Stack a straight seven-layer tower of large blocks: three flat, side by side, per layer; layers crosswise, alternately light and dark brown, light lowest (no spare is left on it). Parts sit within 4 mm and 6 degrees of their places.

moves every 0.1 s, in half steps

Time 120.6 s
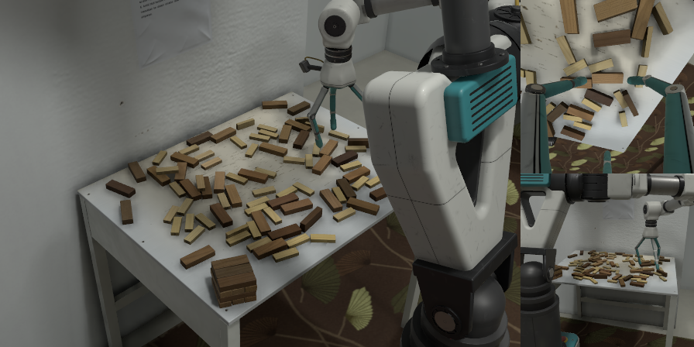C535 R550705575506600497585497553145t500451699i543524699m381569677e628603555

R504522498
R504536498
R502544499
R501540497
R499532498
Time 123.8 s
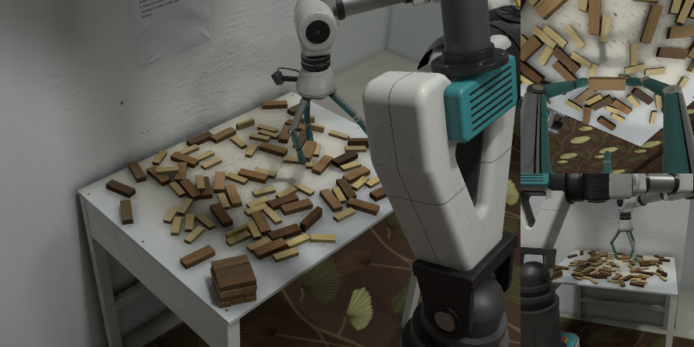C535 R533695543507600499571496570139t500455699i538522699m381569677e613600560

R413500333500470500500e356508519
R413502333498470501500e344510509
R413500333498470501500
R414500335498468501500
R413500333500468500500
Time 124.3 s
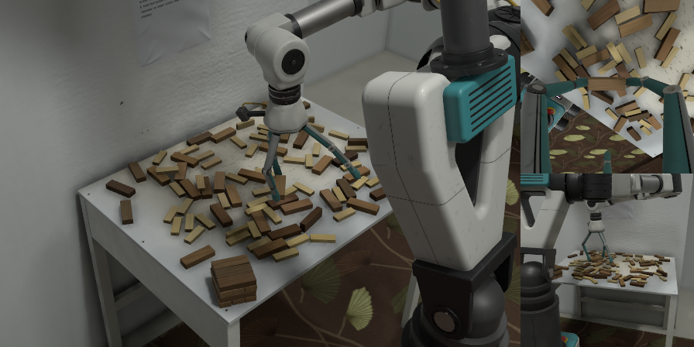C535 R516695511507600500555496584139t500455699i538522699m381569677e581602561

R413502333500468500500e316518453
R411502334498468501500e317516437
R412500336498468501500
R416500339498470501500
R420500348498472501500
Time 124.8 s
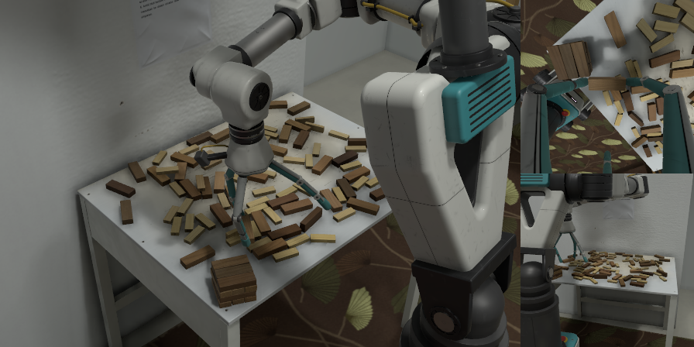C535 R499695479507600502535496594139t500455699i538522699m381569677e544605548

R435500374500478500500
R452500406500482500500
R472502444
R488502473
R495502491499498503500
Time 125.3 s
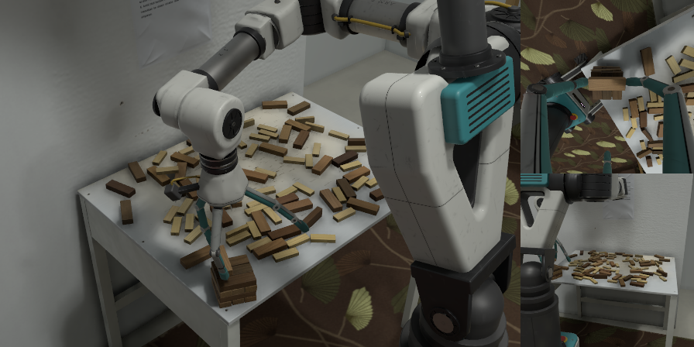C535 R490695461508600502524496597139t500455699i538522699m381569677e527607535

hold
hold
hold
R499508498
R500516500
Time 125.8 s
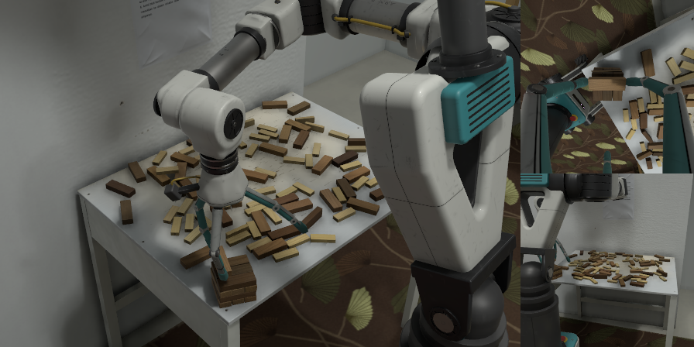C535 R489695461506600502524496597139t500455699i538522699m381569677e527607536

R500526500
R500530500
R499526498
R499520498
hold
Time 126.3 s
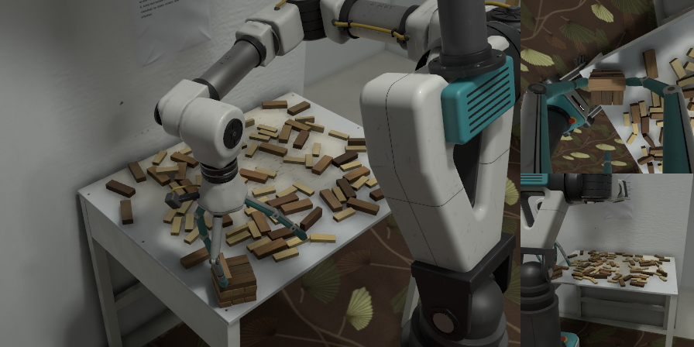C535 R489700461507600502524497597139t500455699i538522699m381569677e527610535

hold
hold
hold
hold
Rt500494501i505503500
Rt500490502i509505500
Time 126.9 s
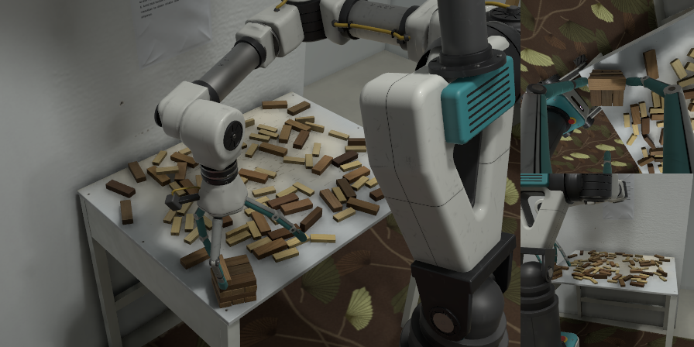C535 R489700461507600502524497597143t500451699i541523699m381569677e527610535

Rt500490502i511507500
Rt500499500i502501500
Rt500504499i497498500
Rt500505499i495497500
hold
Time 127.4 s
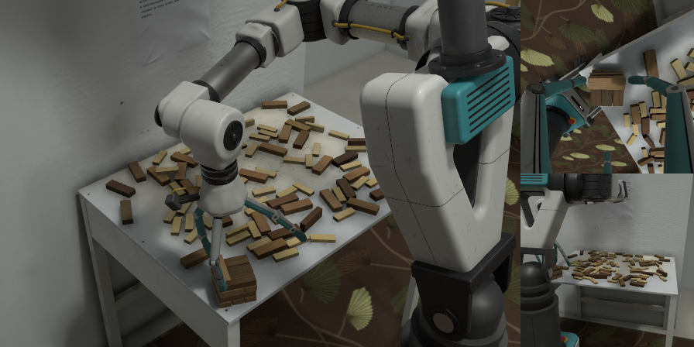C535 R489700461507600502524497597146t500450700i543525699m381569677e527610535

hold
Rt500501500
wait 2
R501482497
R503466501
R510460515500504500500
R522470536500508500500
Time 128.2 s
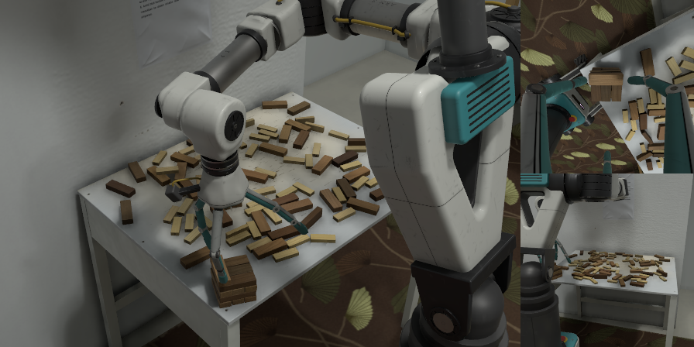C535 R490696462506600502525497597145t500451700i543525699m381569677e528608536

R546484573500518500500
R566492610500526500500e615482583
R584498639500534500500e651480596
R594500654500536500500
R597502659501538497500
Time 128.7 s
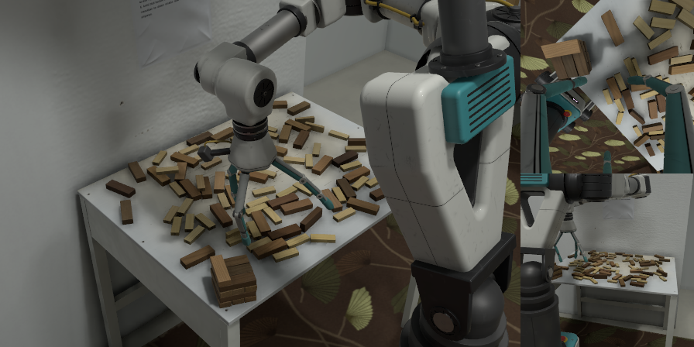C535 R503694486506600500543497590145t500451700i543525699m381569677e550604552

R597502659501538497500
R595502660501540497500
R597502659502540499500e700486531
R596510662502540499500e696488515
R596518662502538499500e686492500
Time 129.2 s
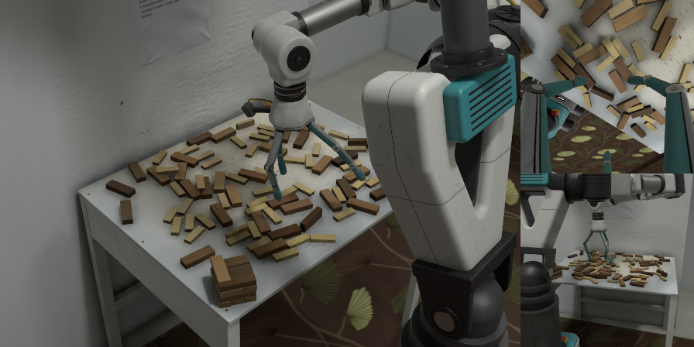C535 R522695518506600498565497576145t500451700i543525699m381569677e589602562

R596530662502538499500e671500488
R594540663502538499500e652506479
R594544658502538499500e633508474
R588544650502536499500e608508474
R572536622502530499500
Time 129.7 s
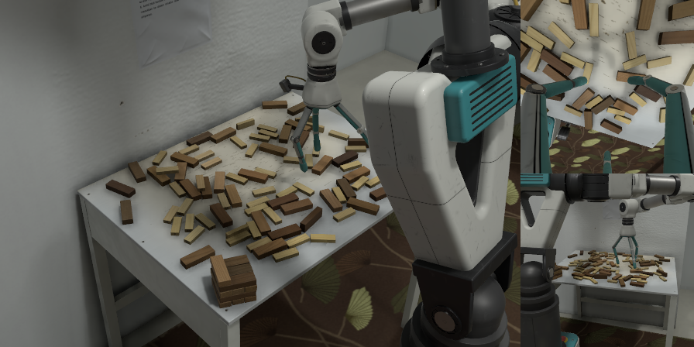C535 R540703549506600496582497557145t500451700i543525699m381569677e618603558

R552528588502522499500
R529518550
hold
hold
R502500499
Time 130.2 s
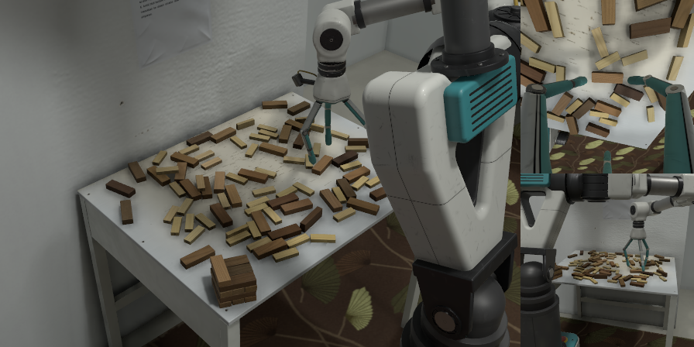C535 R545705558506600496586496551145t500451700i543525699m381569677e625604556

hold
hold
R499510498
R499522498
R499536498
R499544498
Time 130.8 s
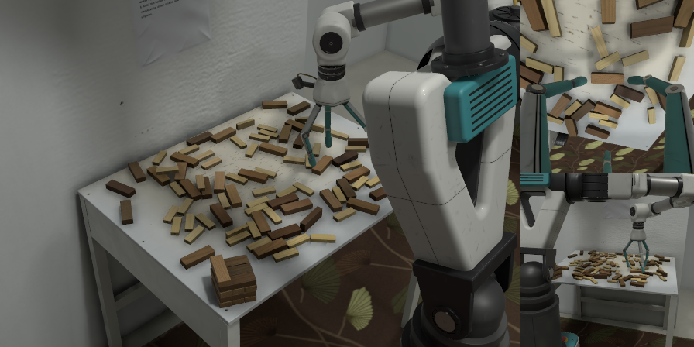C535 R545708558506600497586496551145t500451700i543525699m381569677e624604557

R500540500
R502532499
R499520498
hold
hold
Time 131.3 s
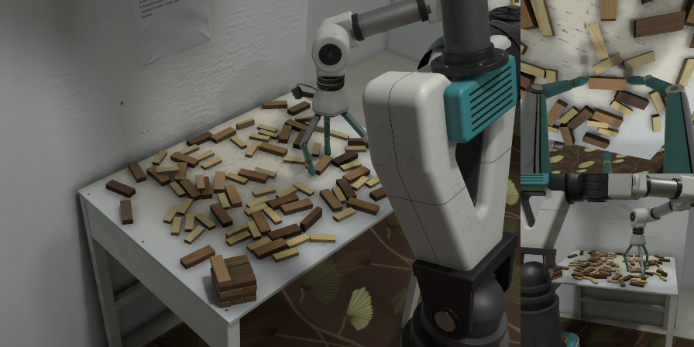C535 R545714559506600497586496551145t500451700i543525699m381569677e623606557

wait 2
Rt500505500i496497500
hold
Rt500503500
Ri498499501
Rt500502500i496498501
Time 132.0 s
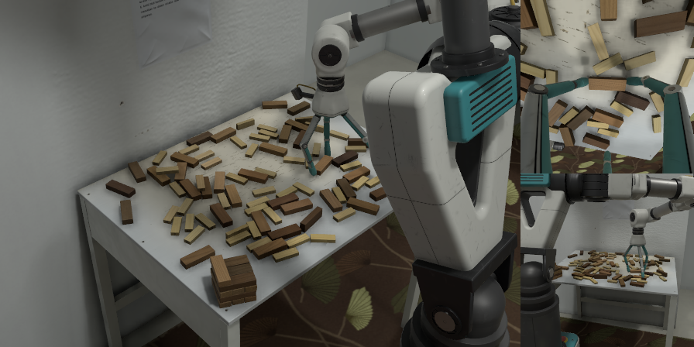C535 R545714558506600497586496551140t500455700i540523700m381569677e623606557

Ri495498501
Rt500503500i495497500
Ri496496499
Rt500503499i497495498
Ri498495497
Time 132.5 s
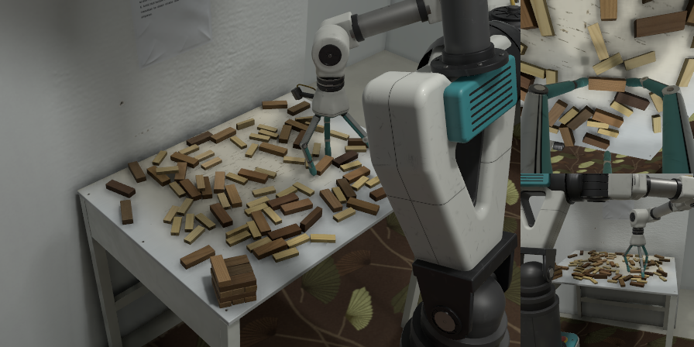C535 R545714558506600497586496551138t500455699i538523699m381569677e623606557

hold
hold
R492460481500496500500
R481422460500490500500
R460394422500480500500e483470507
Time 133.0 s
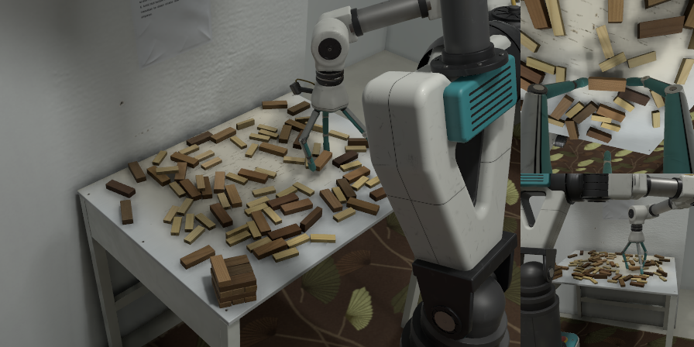C535 R543707555506600497585497553139t500455699i539522698m381569677e623605557

R444396387500472500500e456468515
R429426359500464500500e421478522
R424458346500460500500e391488525
R420482339500458500500
R417494338500458500500
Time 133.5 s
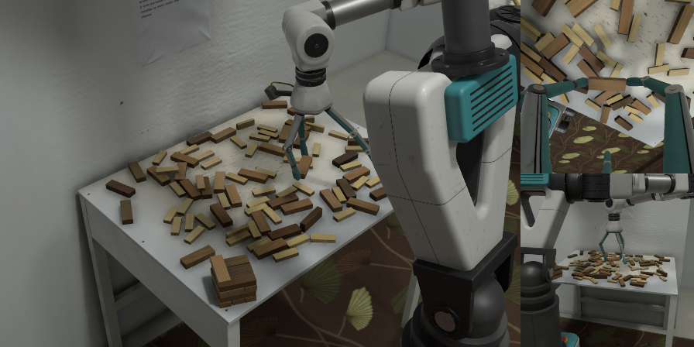C535 R530695528507600499569496572139t500455699i539522698m381569677e607601561

R416498336500458500500
R416500336500458500500e321514496
R417502333499458498500e313514482
R416502334497458499500e311514465
R416502334498458501500
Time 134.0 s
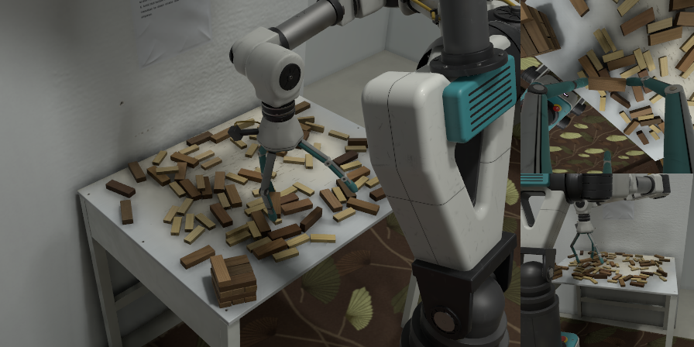C535 R513695496508600501546496589139t500455699i539522698m381569677e571603559

R415500337498458501500
R417500340498460501500
R421500349498462501500
R436502376498468501500
R453500407499476503500
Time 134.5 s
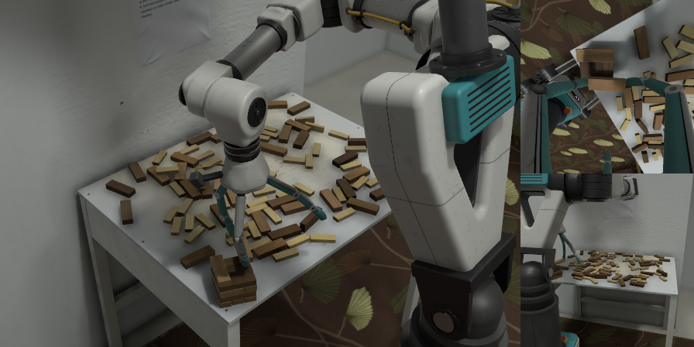C535 R498695468507600502521496598139t500455699i539522698m381569677e537607544

R472502444
hold
hold
hold
hold
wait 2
